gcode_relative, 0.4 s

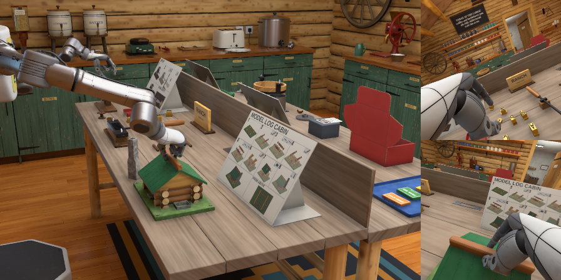R 610 -626 160, 5 42 -91, 100 -1 4, 6, tips 16 34 134, 17 65 136, 7 48 68, -11 47 60. L 582 348 274, 33 -24 -91, -94 -5 -33, 20, tips 14 -25 134, 17 -76 135, 7 -47 80, -11 -44 71. Base. Camera 168 -2076 729, 36 88 -32, 93 -38 0

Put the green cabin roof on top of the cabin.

T1 G91 G1 X-0.3 Y0.3 Z15.2 A0.0 B0.0 C0.0 S15.3
T1 M100 (thumb) -1.3 -5.9 0.1
T1 M100 (index) -1.2 8.6 -0.7
T1 M100 (middle) 0.0 -1.0 4.1
T1 M100 (ring) 0.0 -2.6 5.5
T2 G91 G1 X0.0 Y0.0 Z0.0 A0.0 B0.0 C0.0 S20.0
